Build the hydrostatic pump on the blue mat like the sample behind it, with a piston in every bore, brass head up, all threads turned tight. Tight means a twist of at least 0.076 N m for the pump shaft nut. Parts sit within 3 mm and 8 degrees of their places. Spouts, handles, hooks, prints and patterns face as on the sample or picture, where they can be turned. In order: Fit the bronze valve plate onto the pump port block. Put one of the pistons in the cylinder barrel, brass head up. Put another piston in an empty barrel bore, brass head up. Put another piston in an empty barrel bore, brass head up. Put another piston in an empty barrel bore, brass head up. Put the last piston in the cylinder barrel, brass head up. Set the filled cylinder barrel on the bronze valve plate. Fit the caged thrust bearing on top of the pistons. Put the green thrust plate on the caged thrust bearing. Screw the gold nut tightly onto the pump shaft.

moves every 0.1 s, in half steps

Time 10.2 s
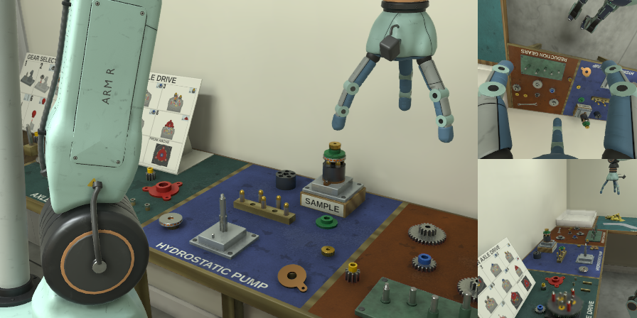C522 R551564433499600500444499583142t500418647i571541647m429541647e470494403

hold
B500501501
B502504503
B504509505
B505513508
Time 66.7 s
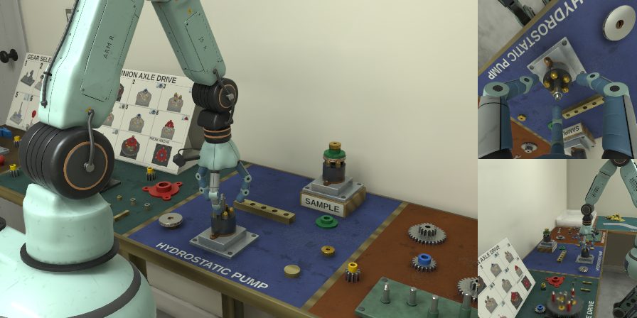C522 R485638525501600500522500598067t500459646i536521646m463521646e453501492

R487438509
R469466521
R449490535
R432510546
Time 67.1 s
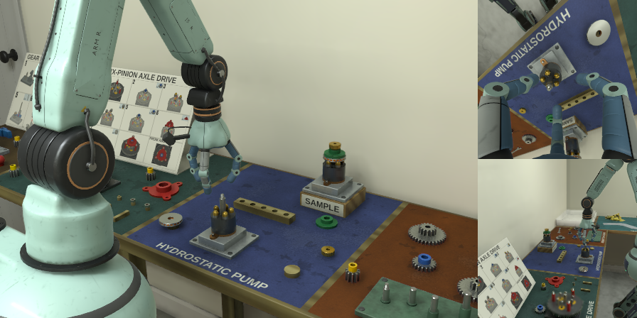C522 R478629529501600500522500598067t500459646i536521647m463521646e445497487

R420520552501500502500
R416522555
R421522551
R431522545
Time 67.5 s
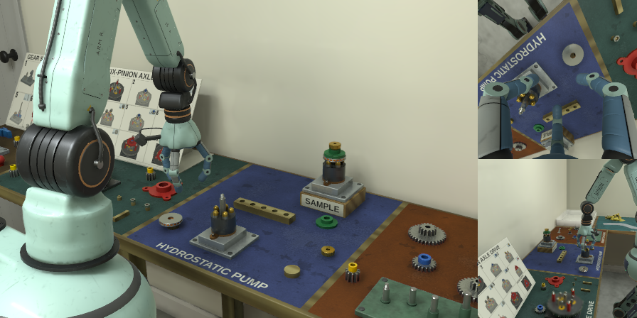C522 R461634541501600500522500598067t500459646i536521647m463521646e442499494

R445534537
R460558527
R477574516
R487578509
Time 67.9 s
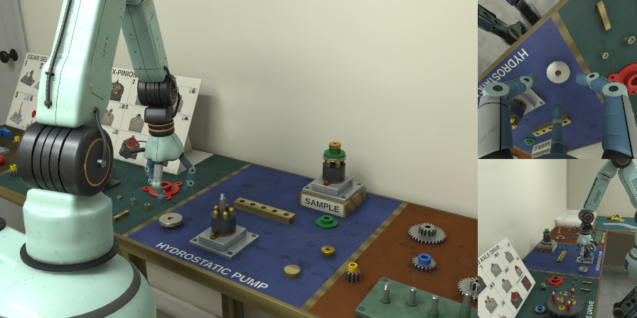C522 R452646547501600500522500598067t500459646i536521647m463521646e443505507

R495564503501500502500
R498544501
R500526500
hold
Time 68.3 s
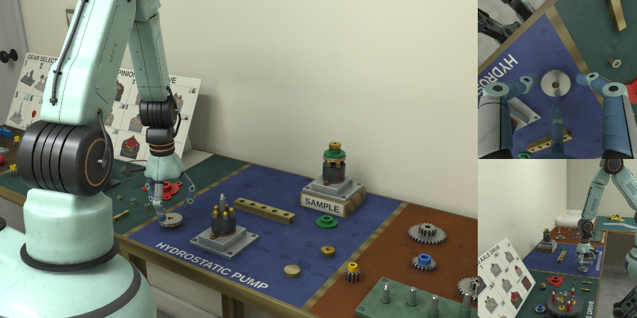C522 R451656547500600500522500598067t500459646i536521647m463521646e445512516

hold
hold
hold
hold
R502512499
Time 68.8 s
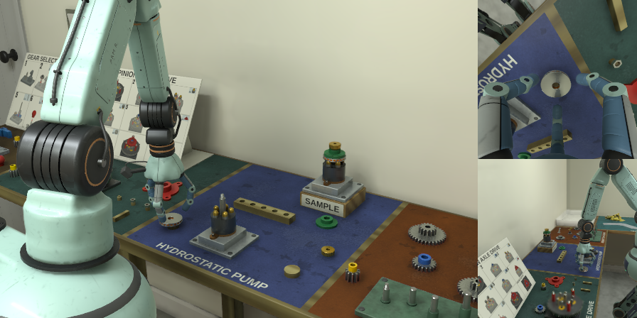C522 R451656547500600500522500598067t500459646i536521647m463521646e445512516

R503524498t500504501i495497500m504498501
R503528498
R502524499t500504500m504498500
R500514500t500506500i495497500m505497500
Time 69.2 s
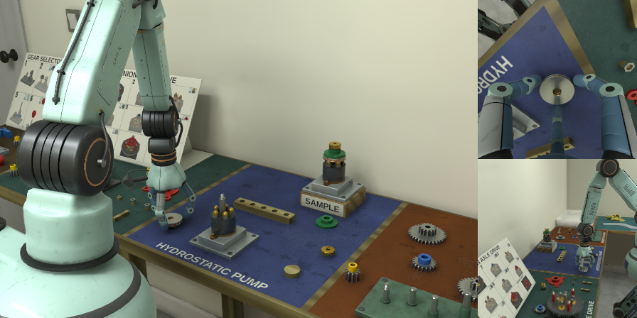C522 R452662547500600500522500598058t500463647i532518647m467519647e447516520

Rt500506500i495497500m505497500
Rt500505500i495497500m500499500
Rt500503499i496498499m503498499
R500498500t500508497i490494496m510494496
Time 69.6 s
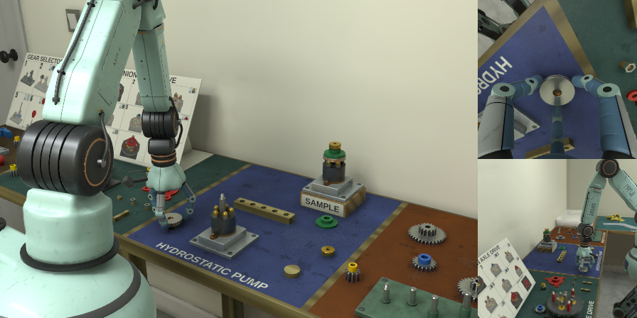C522 R452662547500600500522500598054t500466647i529517647m468519647e447516520

R500486500t500513496i484490494m518490494
R502468499t500514496i483489493m519489494
R507444495m518490494
R513424491i483490493m517490494
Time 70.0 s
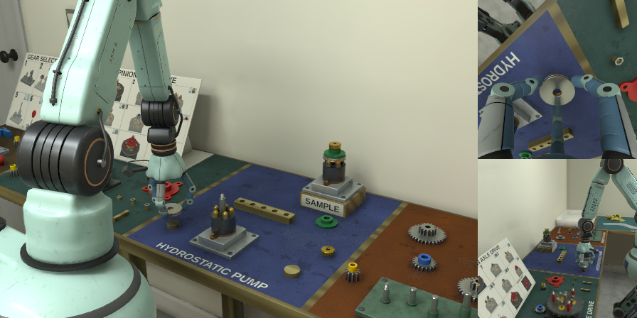C522 R453653546500600500522500598052t500466647i529516647m470518646e446511515

R528414481i483491493
R545416470
R562426460
R572438453
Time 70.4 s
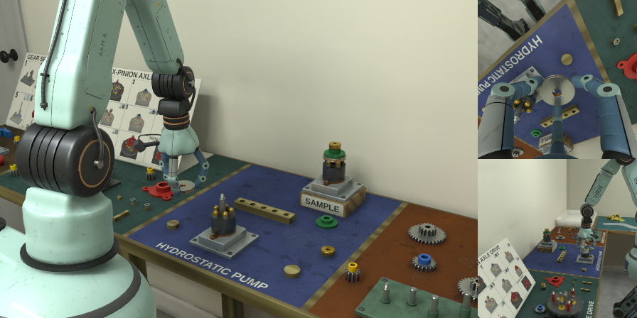C522 R464636539499600501522499598052t500466647i528516646m469518646e444501497

R579452449
R582466446
R577482450
R567496457
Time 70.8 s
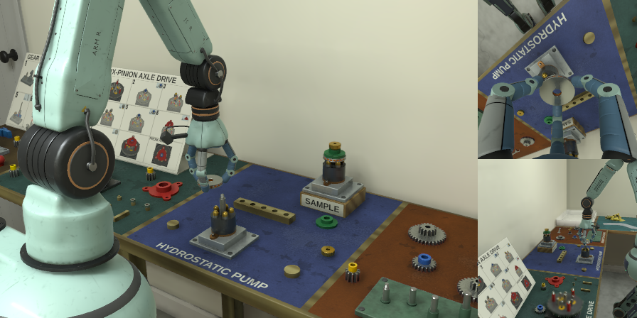C522 R480629528499600501522499598052t500466647i528516646m469518646e445497487

R544512472
R521520488
R509516496
R502506499499500498500
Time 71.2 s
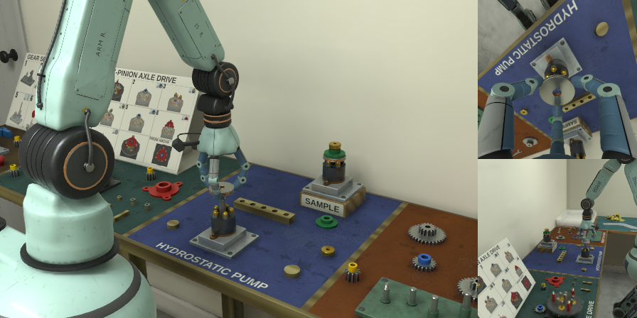C522 R485632525499600500522500598052t500466647i528516646m469518646e449499488

R500500500
hold
hold
R502508499
R502518499
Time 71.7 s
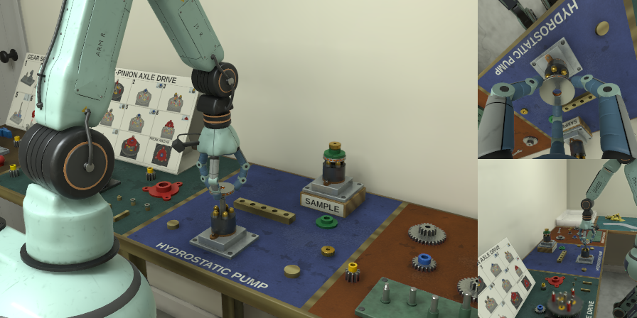C522 R485633525500600500522500598052t500466647i528516646m469518646e450499489

R502524499
R502522499
R500522500
R500522500
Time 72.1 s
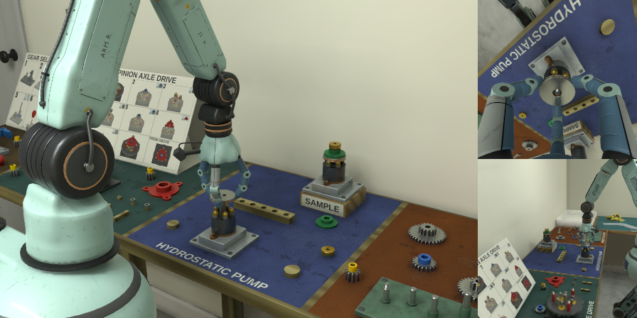C522 R485638525500600500522500598052t500466647i529516646m470518646e453501492

R500522500t500514495i483491494m516489494
R500518500
R499518498
R500518500
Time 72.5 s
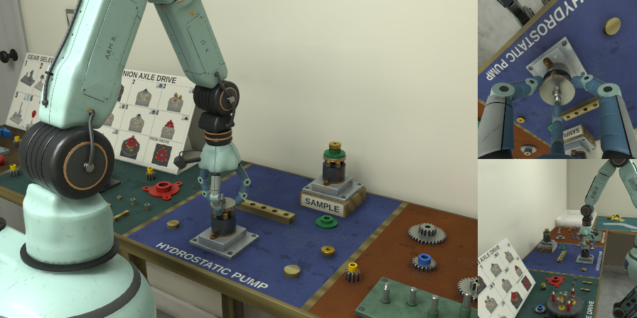C522 R485642525500600500522500598052t500467646i528517646m469518646e456503495

R500510500
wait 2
Rt500510497i488493496m513492496
Rt500503499i496497499m504497499
Rt500499500i501500500m499500500
Rt500497500i503502500m497501500
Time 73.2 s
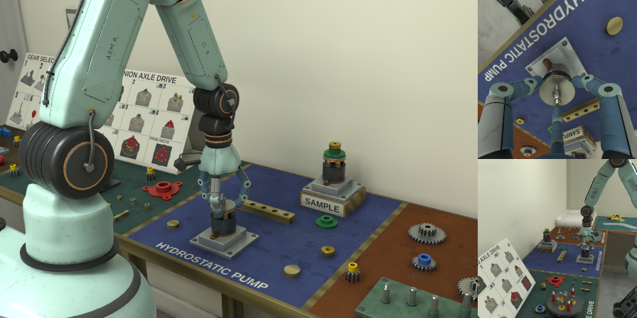C522 R485643525500600500522500598055t500465646i530517646m468518646e456504496

Rt500495500i504503500m496502500
Rt500493500i507504500m495503500
Rt500495500i505503500m497502500
Ri503501500m499501500
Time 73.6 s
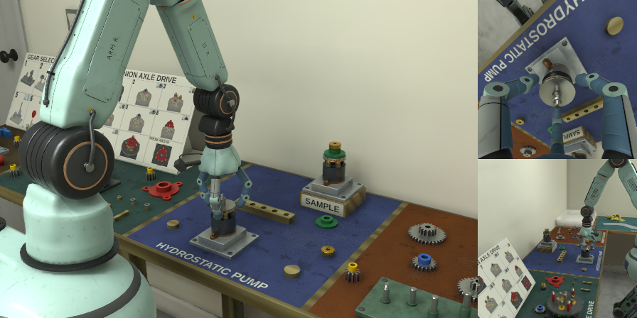C522 R485644525500600500522500598067t500459646i535521646m463521646e456504496

R500498500
R500486500
R500472500t500505500i495497500m505497500
R500452500t500511500i490494500m510494500
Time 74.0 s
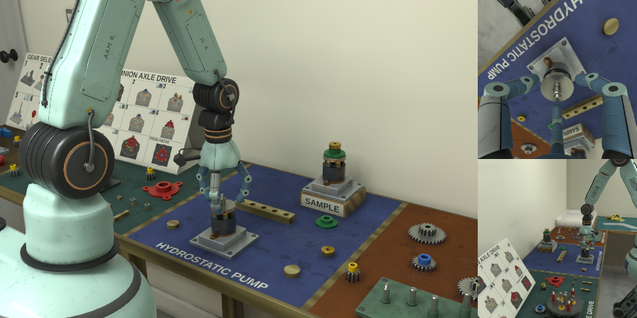C522 R485639525500600500522500598062t500461646i534520646m466520646e454502494

R503440501t500511500i490494500m510495500
R517448503t500504500i497498500m503498500
R537464509t500503500i495497499m505497499
R562492516500502500500t500504500i497498500m503498500
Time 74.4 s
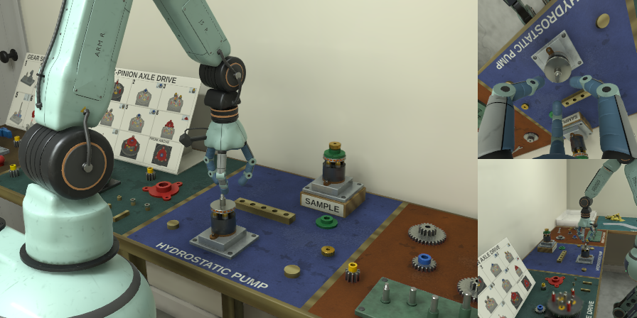C522 R491629527500600500522500598045t500469646i526515646m473515646e450499488

R581514522500504500500
R589528524i497498499m503498499
R592536525499504498500t500507498i490494497m510495497
R589538524t500502499i497498499m503499499
